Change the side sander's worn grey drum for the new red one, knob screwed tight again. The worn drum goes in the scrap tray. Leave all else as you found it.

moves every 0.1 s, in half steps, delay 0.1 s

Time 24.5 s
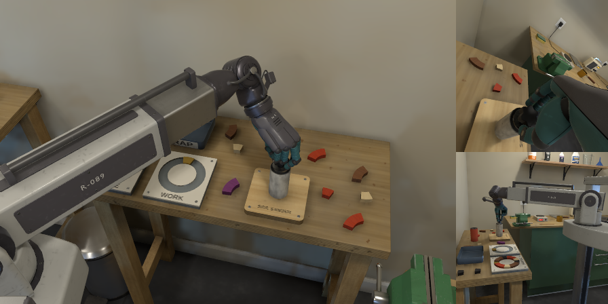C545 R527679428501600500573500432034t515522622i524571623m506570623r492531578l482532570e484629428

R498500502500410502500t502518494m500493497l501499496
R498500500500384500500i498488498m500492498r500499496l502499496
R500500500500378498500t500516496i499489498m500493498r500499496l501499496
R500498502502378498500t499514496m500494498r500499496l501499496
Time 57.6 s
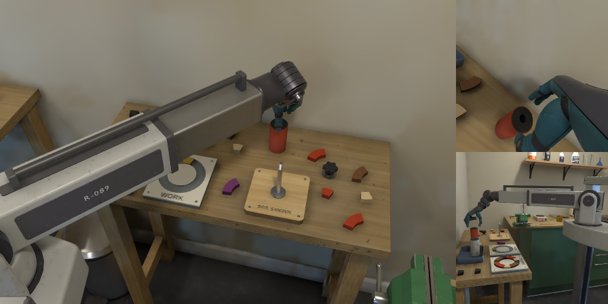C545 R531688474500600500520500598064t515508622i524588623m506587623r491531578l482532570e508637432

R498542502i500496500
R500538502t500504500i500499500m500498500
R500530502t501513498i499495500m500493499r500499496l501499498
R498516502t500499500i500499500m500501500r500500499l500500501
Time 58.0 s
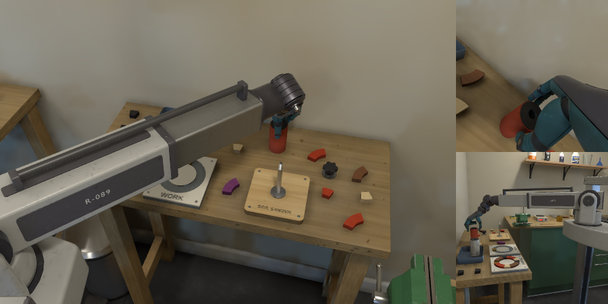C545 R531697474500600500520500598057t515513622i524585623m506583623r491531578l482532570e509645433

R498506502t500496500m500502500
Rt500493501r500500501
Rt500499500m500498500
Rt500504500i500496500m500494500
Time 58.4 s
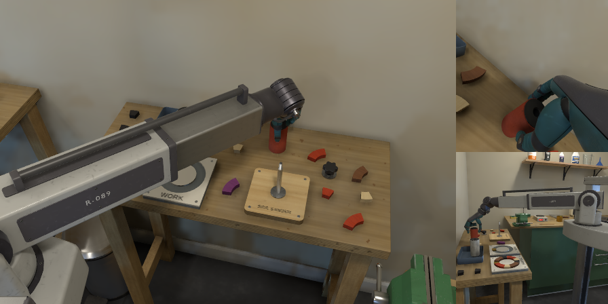C545 R531698474500600500520500598058t515511622i524584623m506584623r491531578l482532570e508646433

Rt500509500i500493500m500491500
Rt500511500i500490500m500489500
Rt500497500i500490500m500495500
Ri500495500m500501500
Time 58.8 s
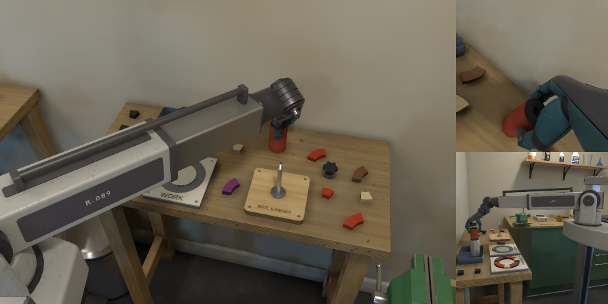C545 R531698474500600500520500598045t515516623i524576623m506575623r491531578l482532571e508645433

Rt501515497i499492499m500492498r500499498l501500499
Rt503534490i498484496m499483494r500499496l502499496
Rt505545482i497476493m499477490r500499496
Ri497475493m499478491r500499496l502499496
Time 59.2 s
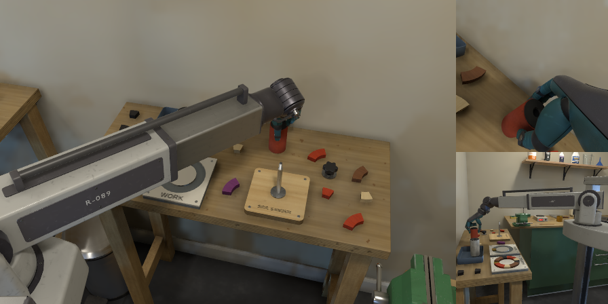C545 R531698474500600500520500598042t515516622i524573623m506573623r491531577l482532569e508646433

Rt504543482i497473493m499476491r500499496l502499496
Rr500499496l501499496
Rr500499496l501499496
R500496502t504540483i498476493m500479491r500499496l501500497
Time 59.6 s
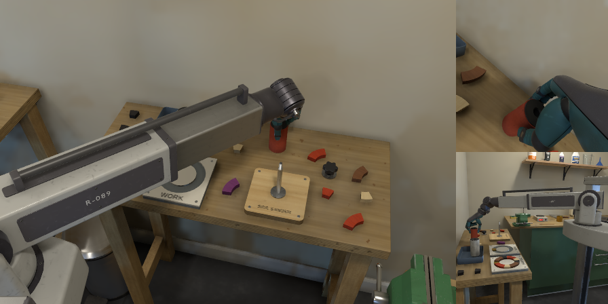C545 R531698474500600500520500598038t515518622i523571623m505570623r492529572l484530563e508645433

R500482502t503536486i498479494m500482493r500499496l501500497
R498460500t502528491i499483496m500486495r500499496
R498434492t501523493i499487497m500489496r500499496l500500498
R497418478t502525493i499486497m500488496r500500496l500501499
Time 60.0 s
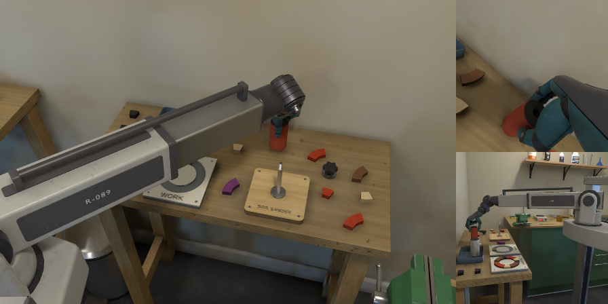C545 R531695474500600500520500598039t515517622i523571623m505570623r492528568l484530559e508642432

R495420454t502528492i498484497m500486496l500501499
R494432434t503535487i497480495m500482493
R494440422t504541483i497477493m500479491r500501497
R494442418t505541484i497477494
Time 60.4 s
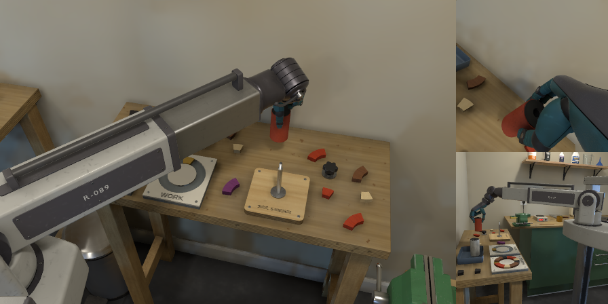C545 R530679465500600500520500598039t514517622i524571623m506571623r492528566l483531557e507629424

R494444418t505541483
R492446420t506542483i497477494
R492444418t505540484i497478494
R494446418t505538486i498479495m499481493
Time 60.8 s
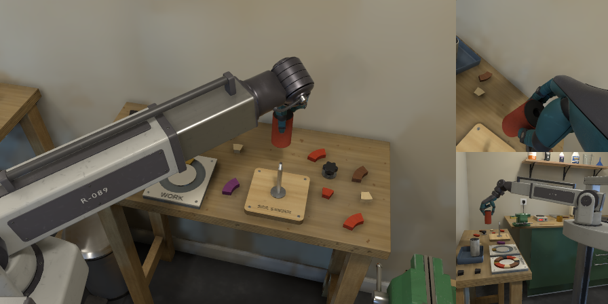C545 R529665445500600500520500598038t514518622i524571623m507570623r492529564l483531556e504616404

R494464424t505535487i498481495m499482493
R494488434t505533489m499484494
R497514462t504531490i498483496
R500528488t504530491m499485495
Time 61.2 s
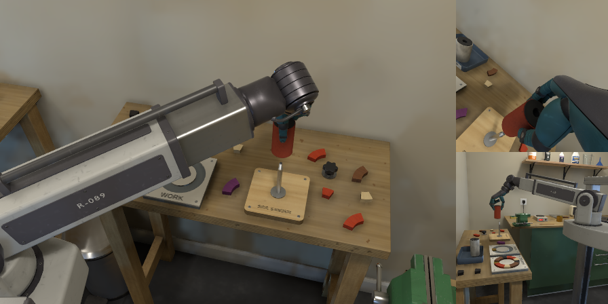C545 R527659431500600500520500598038t514517622i524571623m507571623r492529564l483531556e502613394

R500522502i498484496
R498508502
hold
Rt504534489i497482496m499484494
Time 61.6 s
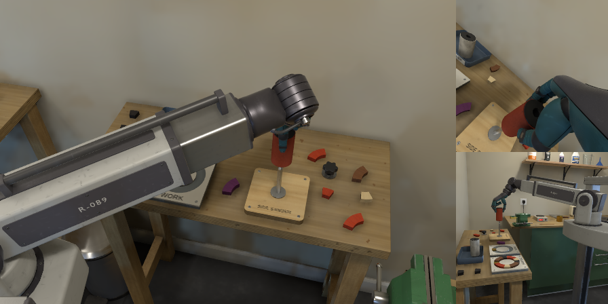C545 R527663429500600500520500598039t515517622i525571623m507571623r492529564l483531556e502616392

Rt505538486i497480495m499481493
R498502502i497479494
R498508500
R498512500i497479495
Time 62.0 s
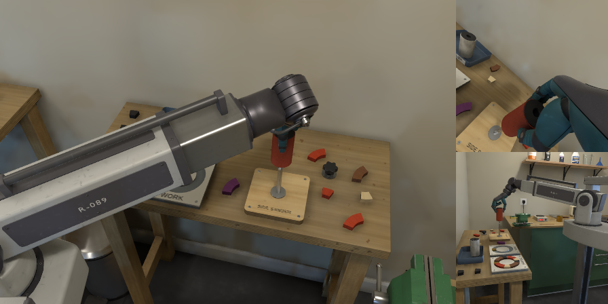C545 R527664429500600500520500598039t515517622i524571623m507570623r492529564l483531556e502616392

R498516502
hold
hold
Rt504536487i498481495m498483493
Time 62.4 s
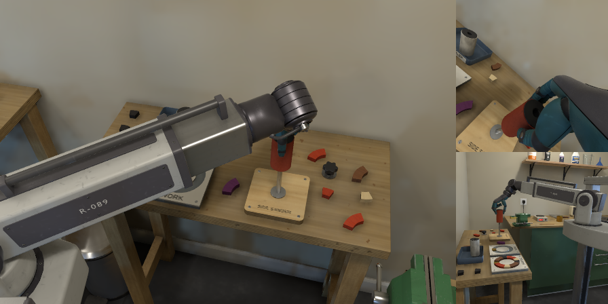C545 R527667429500600500520500598039t515517622i524571623m507570623r492529564l483531556e502619392

Rt503535488i498481495
R500502502t503532489i498482495m499485494
R500510502t503532490i498482496
R498520502t503534489i497480496m500483494
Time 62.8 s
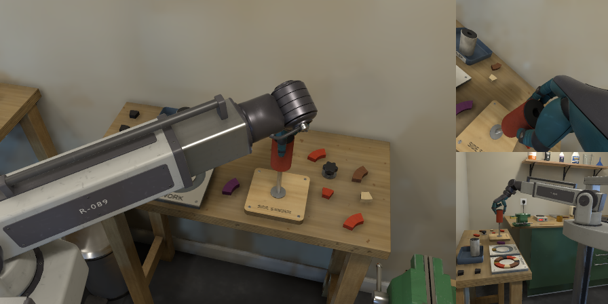C545 R527667429500600500520500598041t516516622i524572623m505571623r492529564l483531556e502619392

R498526502t503538486i497478494m500480492
R498530502i497477494
R500542502i498478494m500481492
R500556502
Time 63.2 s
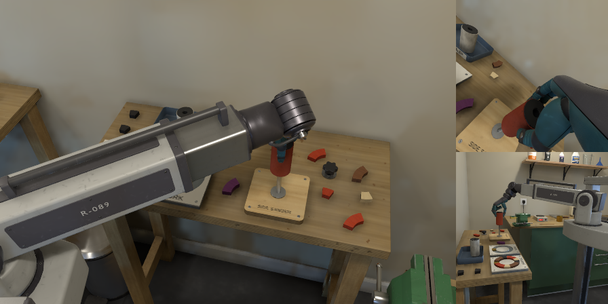C545 R527672429500600500520500598041t515516622i524572623m505571623r492529564l483531556e502624392

R498566502
R498568504t503539485i496477494m500480492
R498556504t504540484i496476494m500479492
R500538502t504541484
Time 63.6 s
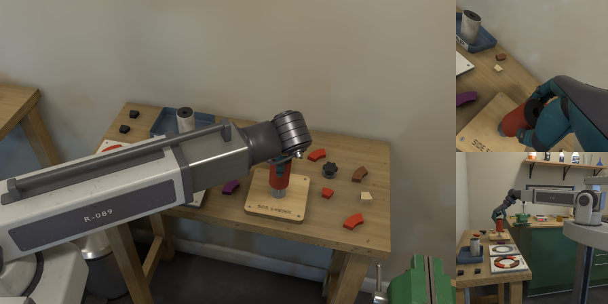C545 R527686429500600500520500598041t515516622i525572623m505572623r492529564l483531556e502635392

R498526502
R498520502
R498512502t503540485
R500504502
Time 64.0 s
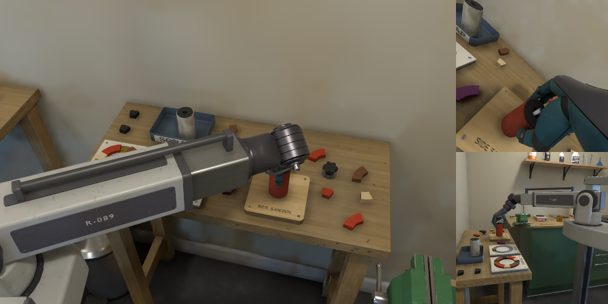C545 R527693429500600500520500598041t515516622i524572623m505572623r492529564l483531556e502640392

Rt503538485i497477494m500480492
hold
R500500502
hold
hold
hold
R500498502
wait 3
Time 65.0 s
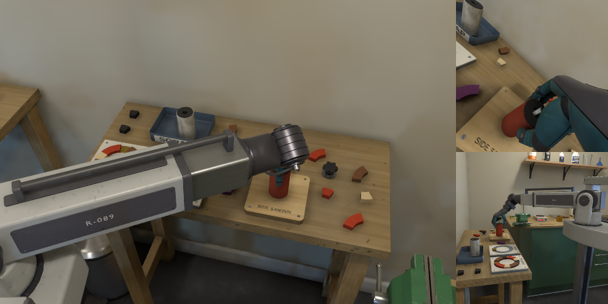C545 R527693429500600500520500598042t515516622i524573623m505572623r492529564l483531556e502640393

Rt502536488i496478495m500481493
R498500502t501518496i498490498m500491497r500500499
Rt501500500i501500500m500501500r500501500l501500500
Rt500499500i501500500r499500500l500500499
Ri500501500r500500499l499500500
Rm500501500r500500499l500500501
Rt500499500i500501500l500500501
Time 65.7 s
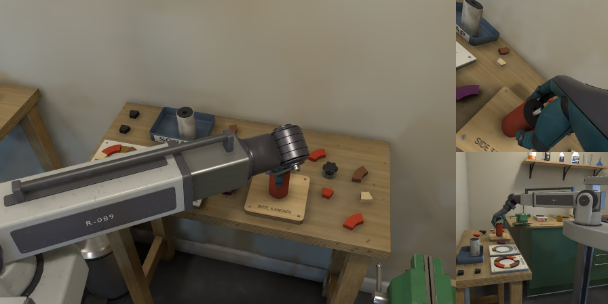C545 R527693429500600500520500598046t515514622i525575623m505574623r492529564l483531556e502640393

Rt500496499i500504500m500505500r500500502l501500502
Rt500497500i499507500m501507500r499501507l500501505
Rt500501500i499504500m501505500l500500505
Rt500501500i499503500m501504500r500500503l500501509
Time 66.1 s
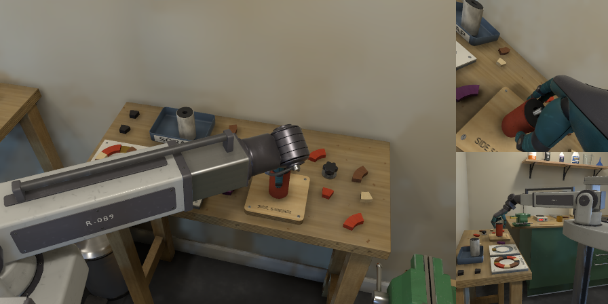C545 R527693429500600500520500598054t515511622i524580623m506580623r492529569l483531560e502641393

R500488502i500502500r500501503l500500505
R500468502i500502500r500501503
R502440502r499501503l500501502
R508414506500502500500i500502500m500499500r499501505l500501506
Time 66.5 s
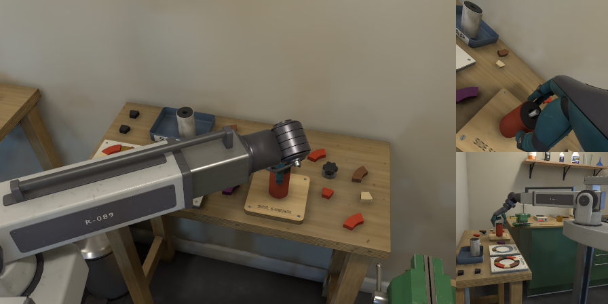C545 R527688429500600500520500598056t515512622i524582623m506582623r492531574l482531565e502638393

R534432521500504500500t500503500i500498500m500498500
R569482538500504500500t500505500i499499500m500497500r500500502l500501503
R591522548500506500500t501518497i499492500m500491498r500499497l501500499
R597536550500506500500t500501500i500500499m500499500r500500499l500501501
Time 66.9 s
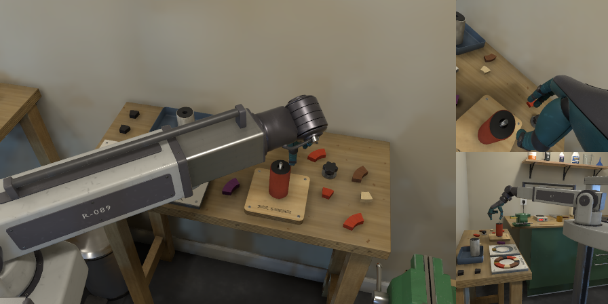C545 R537679434500600500522500597050t515516622i524582623m506580623r491531578l482532570e509628396

R595540550500506500500t500499500i500501500m500499500
R593540550500508498500t499492501i500502500m500504501
R581552544
R563570536500504498500m500502500
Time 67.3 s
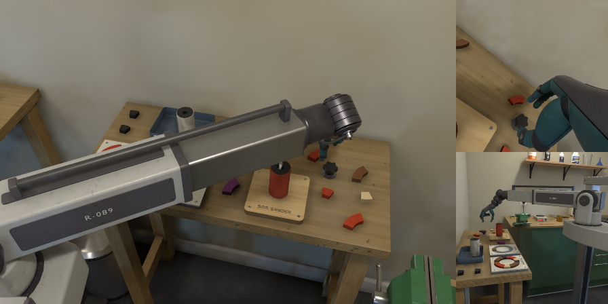C545 R557687444499600499527501596048t515517622i523581623m506579623r491532578l482532570e529635406

R538574521502504498500
R514562510
R500540502
R498518502
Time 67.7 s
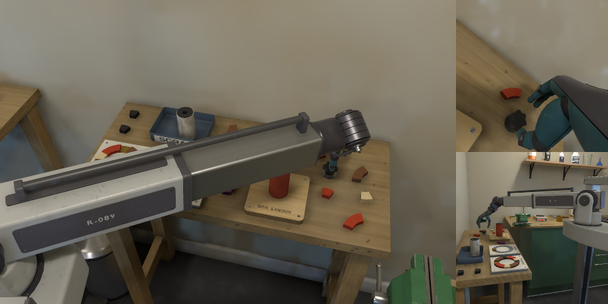C545 R565701447500600500529500596050t515515622i523580623m506580623r491532578l482532570e537647411

hold
hold
R498502502i500501500
R496512502t500502500i500498500m500498500
R496524504t501507499i500497500m500496499r500499499l501500500
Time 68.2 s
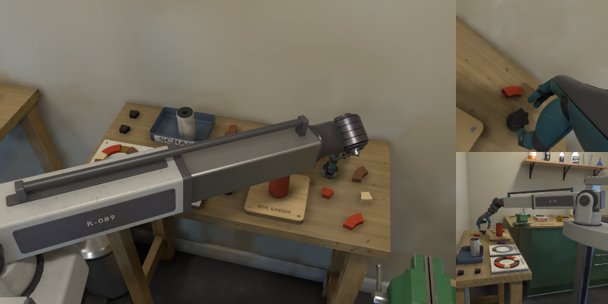C545 R564703447500600500529500596050t515515622i523581623m506580623r491532578l482532570e537649411

R498530504t500501500i501500500m500499500
R498530502i501500500m500499500
R498518502t500509498i500494499m500494499r500499497l501500499
Rt500498500i500499500m500501500r500501500l500500501
